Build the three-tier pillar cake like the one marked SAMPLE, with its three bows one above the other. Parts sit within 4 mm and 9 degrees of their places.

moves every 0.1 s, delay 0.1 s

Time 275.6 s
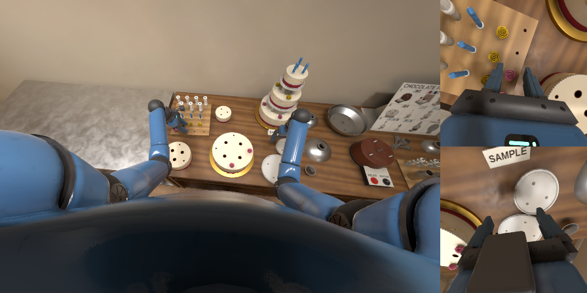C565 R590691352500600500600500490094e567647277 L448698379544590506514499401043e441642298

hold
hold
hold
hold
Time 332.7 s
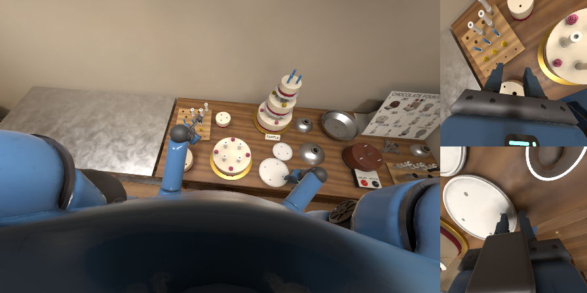C565 R605726305483598512580521443025e557653245 L470675354510587549567531432044e450653252

R500502500
R500501500
R500500500
hold
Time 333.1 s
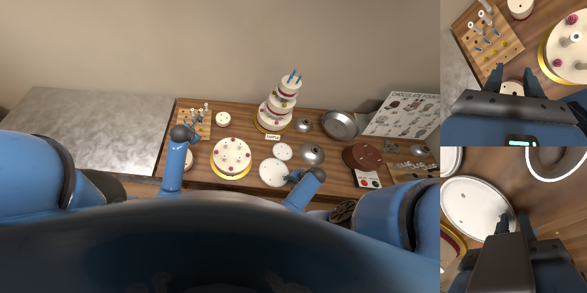C565 R605728305483598512580520443025e557653246 L470675354510587549567531432044e450653252

R500499500500500501474
hold
hold
R500500500
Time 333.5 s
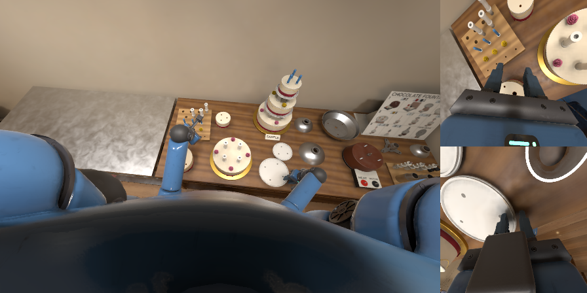C565 R605728305482598512580521443025e558653246 L470675354510587549567531432044e450653252

hold
hold
hold
hold
